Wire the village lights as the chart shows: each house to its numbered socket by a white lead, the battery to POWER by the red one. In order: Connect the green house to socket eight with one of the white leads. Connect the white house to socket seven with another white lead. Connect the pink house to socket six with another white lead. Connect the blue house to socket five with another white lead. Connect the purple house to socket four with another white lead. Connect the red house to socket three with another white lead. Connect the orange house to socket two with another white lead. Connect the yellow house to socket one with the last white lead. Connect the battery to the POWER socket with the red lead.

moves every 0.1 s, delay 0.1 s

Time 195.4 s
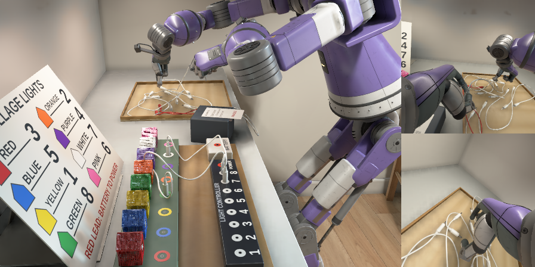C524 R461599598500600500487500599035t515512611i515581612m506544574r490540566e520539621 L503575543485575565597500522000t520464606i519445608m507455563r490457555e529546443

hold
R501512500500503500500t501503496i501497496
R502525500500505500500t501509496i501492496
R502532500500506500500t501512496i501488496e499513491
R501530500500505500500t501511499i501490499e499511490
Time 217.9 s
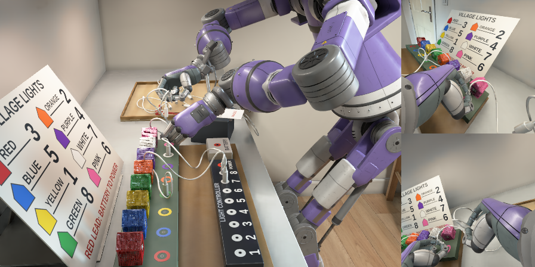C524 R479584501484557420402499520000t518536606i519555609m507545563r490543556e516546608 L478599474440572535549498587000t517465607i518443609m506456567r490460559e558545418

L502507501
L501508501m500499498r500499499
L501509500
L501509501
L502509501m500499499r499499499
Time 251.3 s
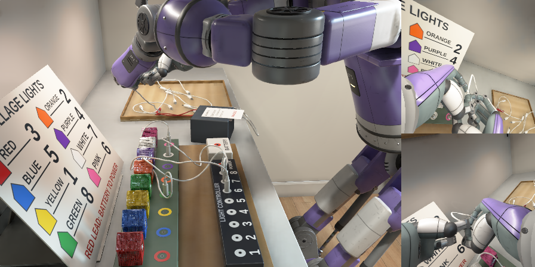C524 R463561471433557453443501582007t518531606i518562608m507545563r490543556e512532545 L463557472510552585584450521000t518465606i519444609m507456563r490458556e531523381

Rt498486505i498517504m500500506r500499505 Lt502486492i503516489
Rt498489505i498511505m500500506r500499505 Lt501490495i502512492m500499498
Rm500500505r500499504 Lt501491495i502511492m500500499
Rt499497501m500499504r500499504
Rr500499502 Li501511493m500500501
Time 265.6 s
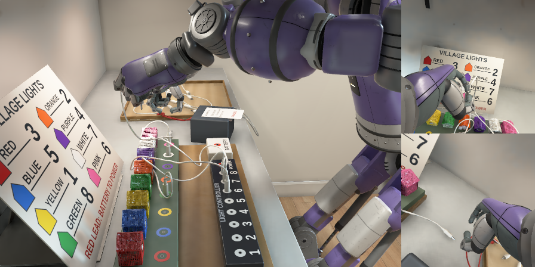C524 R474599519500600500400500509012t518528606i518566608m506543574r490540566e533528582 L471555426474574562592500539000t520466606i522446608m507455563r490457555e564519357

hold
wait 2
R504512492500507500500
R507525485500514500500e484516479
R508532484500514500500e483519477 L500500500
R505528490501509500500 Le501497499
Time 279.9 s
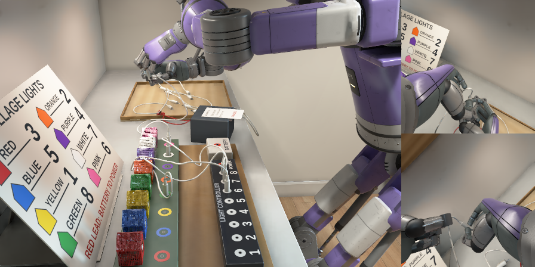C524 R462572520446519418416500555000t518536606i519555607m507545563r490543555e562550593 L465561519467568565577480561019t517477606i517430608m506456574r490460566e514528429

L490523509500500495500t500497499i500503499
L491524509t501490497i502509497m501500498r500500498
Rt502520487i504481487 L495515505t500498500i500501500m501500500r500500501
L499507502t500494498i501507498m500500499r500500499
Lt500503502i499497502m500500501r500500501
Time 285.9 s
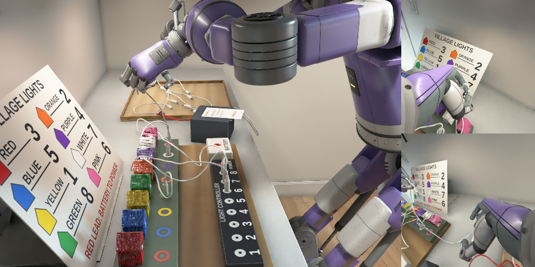C524 R467582520525580445404513474035t515512611i515582612m507543574r490540566e545550584 L463560462454574550567492574000t517465607i519444609m506455563r490457556e528524384

R501507490531511505500 L504496456497496502500e523496471
R501507490529516508500 L504496455496496502500e525495471
R501507490526518510500 L504496457497497502500
R501507490522517510500 L504496461497497501500
R501505492518515509500 L504497467498497501500
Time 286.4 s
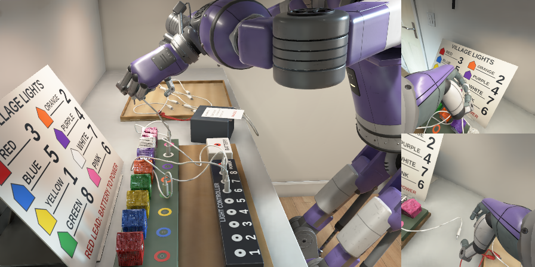C524 R467587518509598484400510501035t515512611i515582612m507543574r490540566e538549579 L464558441449574543563498578000t517465607i519444609m506455563r490457556e538522373

R500503496510509505500 L502498481498498501500
R500502499
R500501500
R500501500500500500500
hold
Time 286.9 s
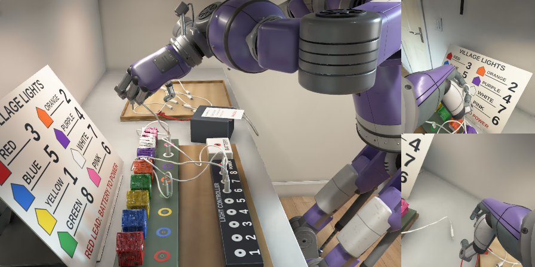C524 R466588516500600500401500516035t515512611i515582612m507543574r490540566e534552574 L465557432447575540561500580000t517465607i519444609m506455563r490457556e544522368

hold
hold
R500501500500501500500t500501499i500499499
R500507500500508500500t501506495i501494495
R500513499500517500500t502512495i502489495
R499518499500524500500i502489497
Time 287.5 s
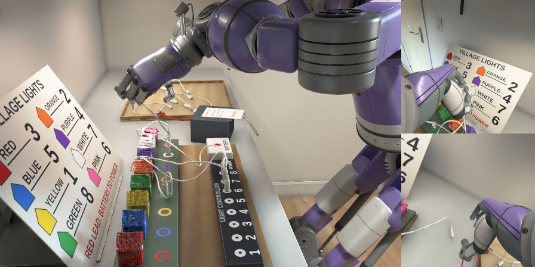C524 R466590516500600499403500523030t515515609i516578609m507543574r490540566e534554571 L465557432447575540560500580000t517465607i519444609m506455563r490457556e544522368

R498521499501528500500t502510499i501495500
R498523500501529500500t500501500i500495500
R499523499501530500500i500497500
R499523499500530500500t499498500e492513470
R499521499500529500500t500502500e492510471
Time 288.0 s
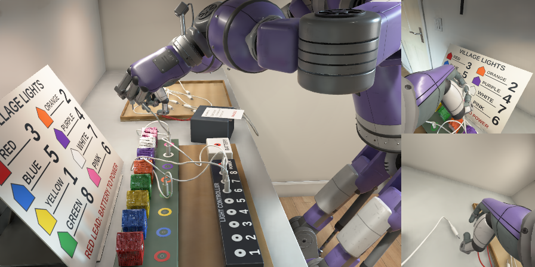C524 R466600516500600500423500563016t517524607i517568608m507543574r490540566e531561560 L465557432447575540560500580000t517465607i519444609m506455563r490457556e544522368

R499520500501527500500t500502500
R499516500501522500500t501504498i501495498m500500499r500500499
R499510499500513500500t501502500i500499500m499500500r500499500 L500500500
Rt501503499i501497499r500500499
Rt500501501i499502501m500500501r500500501
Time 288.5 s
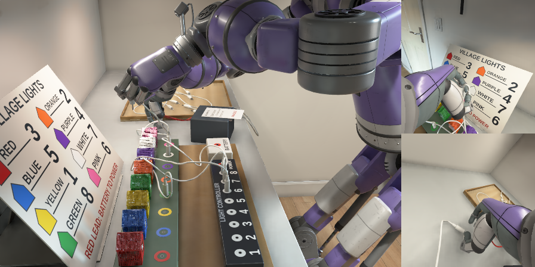C524 R465608516500600500455500589012t517527606i518564607m506543573r490540565e528566548 L465557432447575540560500580000t517465607i519444609m506455563r490457556e544522368

hold
hold
R498510500i500501500
R497520499
R498520499
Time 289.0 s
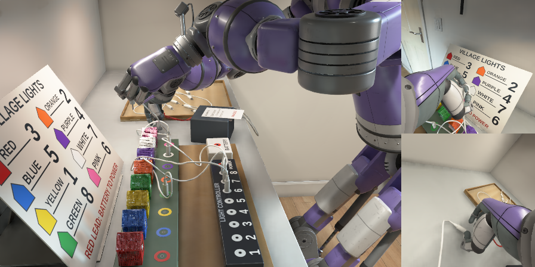C524 R465613515500600500455500589012t517528607i517567607m506543574r490540566e529567547 L465557432447575540560500580000t517465607i519444609m506455563r490457556e544522368

R499511500
R500505500
R500502500500500500500
Rt500499500
Ri500500501
hold
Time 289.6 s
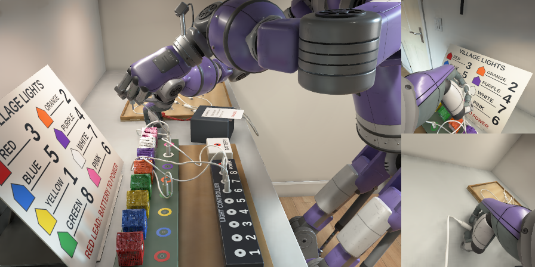C524 R464615516500600500455500589012t517527606i518566607m506543574r490540566e529568546 L465557432447575540560500580000t517465607i519444609m506455563r490457556e544522368

hold
Rt500505500i500496501
hold
Ri500495500
Ri500495500
Rt500501500
Rt500501500i500496501
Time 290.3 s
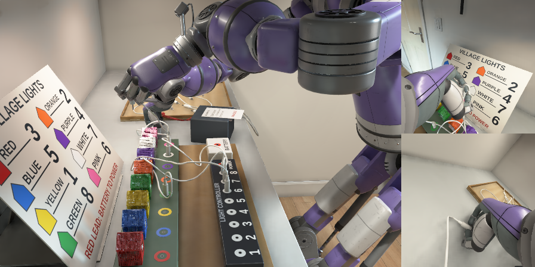C524 R464615516500600500455500589004t517532606i518560607m507543574r490540566e529568546 L465557432447575540560500580000t517465607i519444609m506455563r490457556e544522368

Rt500503500i500496501
Rt500503500i500496500
R501501499t501504500i501495500
Rt501503498i501497498r500500499
Rt501511494i502490494m500500497r500500497
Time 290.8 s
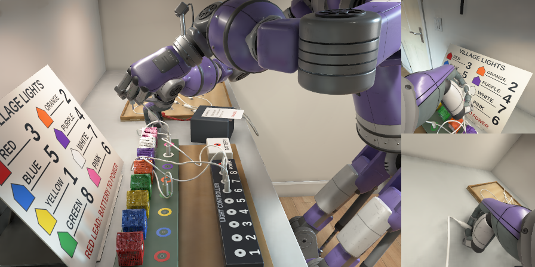C524 R464615516500600500455500589000t517534607i519556608m507543574r490540566e529568546 L465557432447575540560500580000t517465607i519444609m506455563r490457556e544522368

Rt502518488i503484488
Rt503519488i504482488m500500497r500500497
Rt503519489i504481488m500500497r500500497
Rt503518490m500500497r500500497
Ri504481487m500500497r500500497
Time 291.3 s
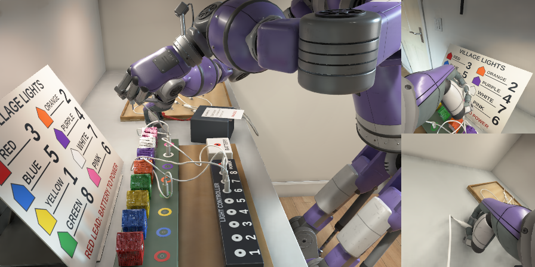C524 R464615515500600500455500589000t517537605i519555607m507543570r490540561e529568546 L465557432447575540560500580000t517465607i519444609m506455563r490457556e544522368

Rm500500497r500500497
R500494500 L503499496501499500500
R500482500m500500497r500501497 L510496489503498500500
R500467497500499501500e493489505 L516494481504496500500
R503455492499498503500m500500497e486477510 L520494476504494500500
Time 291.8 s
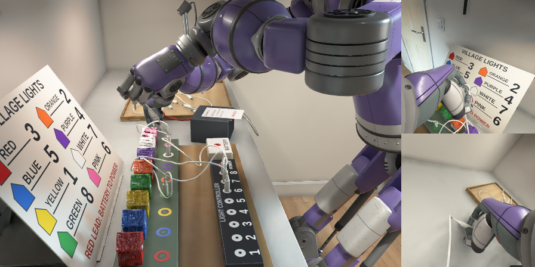C524 R464611515500600500455500589000t517537605i519555608m507543566r490541558e529567547 L468556429446574541559498581000t517465607i519444609m506455563r490457556e546522366

R506447485497497504500m500501498r500501499e477456519 L522495472504492499500
R509445479496495505500e474443520 L523497470503492499500
R512446476496494506500e477442514 L523500468502491499500
R514446473495493507500m500501499r500501499e482447508 L522505466501491500500
R514447471494493508500e485450502 L518510466500491500500
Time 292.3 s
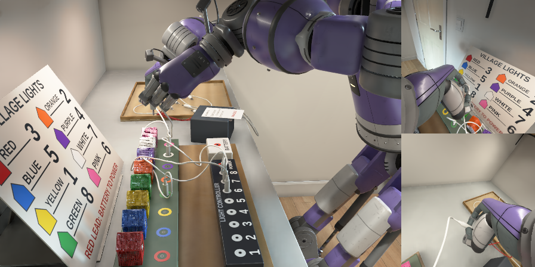C524 R469582504489599493447500585000t517537605i519555608m507545563r490542556e517541554 L480555412440572536546493589000t517465607i519444609m506455563r490457556e564521357

R515449467493493509500e488457497 L514515466499491499500
R516453464492492510500e491470492 L510518468498491499500
R518456460490491511500e493480490 L507523468497491499500
R520464456488490513500e494487486 L504527470496492499500
R521477453487489514500e494497483 L501529474496493499500
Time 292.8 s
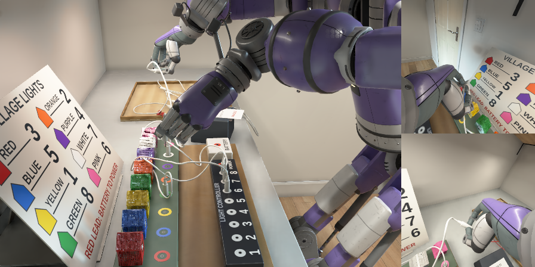C524 R477558484472593475435500576000t517537605i519555608m507545563r490543555e513526550 L485565395437574524532496595000t517465607i519444609m506455563r490457556e574522354

R523490449485488515500e495507481 L498532476496493499500
R523506448483488515500e497518480 L496533479496493499500
R522519450482489515500e500526481 L495534483496494500500
R521534454483490514500e503534482 L496537488496495500500
R518539461484492512500e508540485 L497535493497497500500
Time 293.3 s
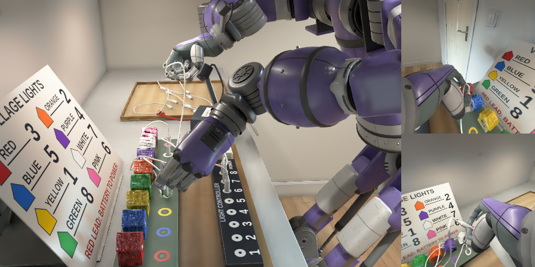C524 R487560460458574447422500563000t517537605i519555608m507545563r490543555e511533542 L483581385436575513522502598000t517465607i519444609m506455563r490457556e572526354

R515539467486493510500e515551489 L499531497
R512531474489494507500e519550493 L500524500
R506517487495497504500e513529497 L501511501
hold
R500501501 L500500500
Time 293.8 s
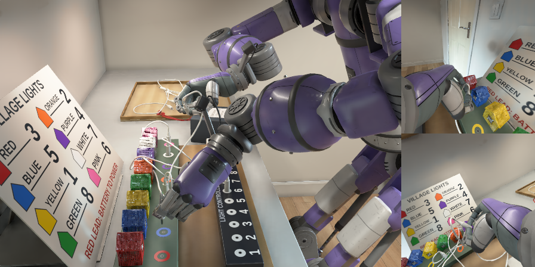C524 R493574446455558432416500555000t517537605i519555608m507545563r490543555e517553536 L483592384435576510520504598000t517465607i519444609m506455563r490457556e568530356

hold
hold
hold
Rt503518490i504481485 L501505500502500500500
L501509499
L501511499502500500500
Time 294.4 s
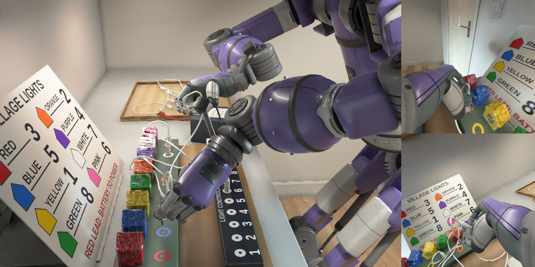C524 R493574446455558432416500555000t517537605i519555608m507545563r490543555e517553536 L483594384435576511520503598000t517465607i519444609m506455563r490457556e568531356

L500509500
L500507500
L500506500
L500504500
hold
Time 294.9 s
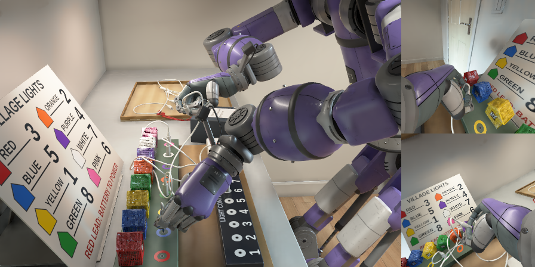C524 R493574446455558432416500555000t517537605i519555608m507545563r490543555e517553536 L483597384435575512520502598000t517465607i519444609m506455563r490457556e568532356

hold
L500504500
L501507500
L501509500
L500508500
L501508500
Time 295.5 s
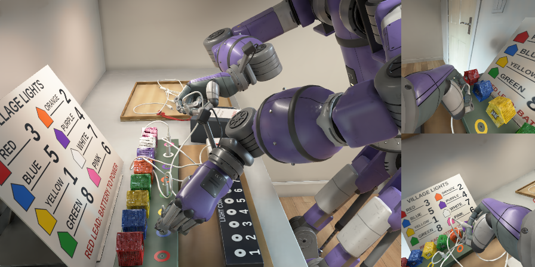C524 R493574446455558432416500555000t517537605i519555608m507545563r490543555e517553536 L483599384435575512520502598000t517465607i519444609m506455563r490457556e568533357

L501508500
L501508500
L501508500
hold
L501508501
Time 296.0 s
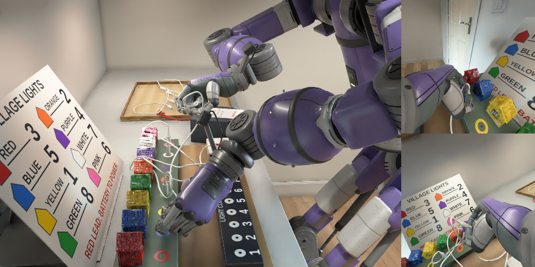C524 R493574446455558432416500555000t517537605i519555608m507545563r490543555e517553536 L483600384435575512520502598000t518465607i519444609m506455563r490457556e568533357

hold
hold
Rt503517491e502504500 L501502500t501488494i502513493
R499500499 L500500500t501500500i500501500
Re504508501 Lt500501500i500499500
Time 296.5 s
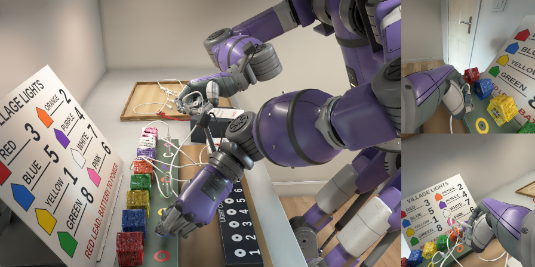C524 R493574446455558432416500555000t517537605i519555608m507545563r490543555e518554536 L483600384435575512520502598000t518465607i519444609m506455563r490457556e568533357

Re505510501 L502499500t500502500i500498500
L507493499t500502500i500497500
Re505508501 L514483497t500503501i500497500
L519466496t499508500i499491499m500501504r500502504
L520454498501501500500t499506500m500502507r500503506
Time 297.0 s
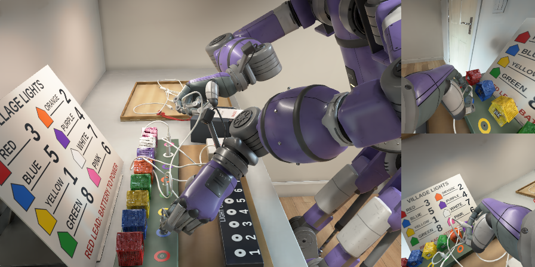C524 R493574446455558432416500555000t517537605i519555608m507545563r490543555e520558536 L486597383436575512520501598005t518468607i519441609m506455563r490457556e571531356

L509454513505506496500t499503499m500502508r500503507
L497462530509511492500m500500506r500501506
L490469543513516490500i500500499m500499504r500500504
L492473549516518490500m500499503e490489501
Ri505481484 L497475551518519491500r500500501
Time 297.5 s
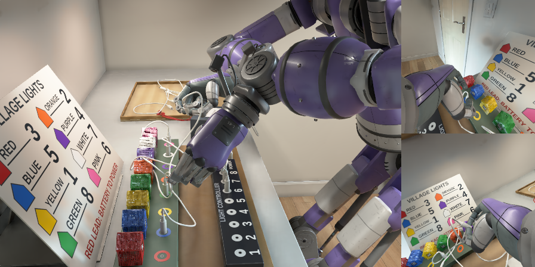C524 R493574446455558432416500555000t517537605i519555608m507545563r490543555e520558537 L490577393445579529532488594013t517473607i518433608m506457572r490460565e578524353

L501475551520519493500r500500501
L506476549522520496500
L509475548524520498500
L511478545524518501500
L510483545523515503500
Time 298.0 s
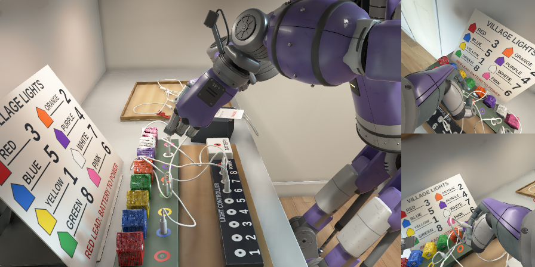C524 R493574446455558432416500555000t517537605i519555607m507545563r490543555e520559536 L492564421470565569558455568013t517473607i518433607m506456574r490460566e576520353

L504498543515510502500
L497511537507504501500
L496512523
L498505508
hold
